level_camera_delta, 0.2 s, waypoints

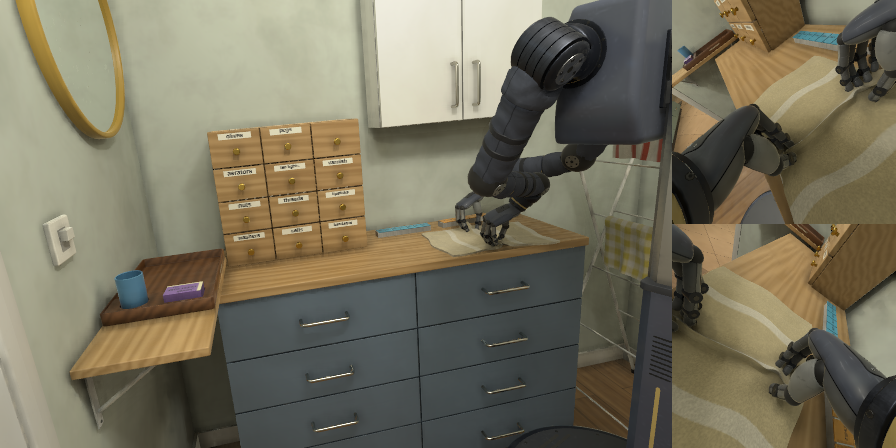R 449 442 1469, 0 99 -13, -98 -2 -18, 22, tips 15 17 125, 21 56 125, 4 51 125, -12 47 121, -27 49 109. L 478 440 1310, -2 98 21, 100 3 -8, 8, tips 16 -28 125, 21 -49 125, 4 -55 125, -12 -54 122, -28 -48 109. Base. Camera 419, -2 25 97, 100 9 0

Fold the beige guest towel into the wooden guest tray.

R502506500500500500478t501525495i499490497m500498498r500502500l500501500 L501505500499500499492t499498499i500499500m500504500r500506499l500500500 B500500500
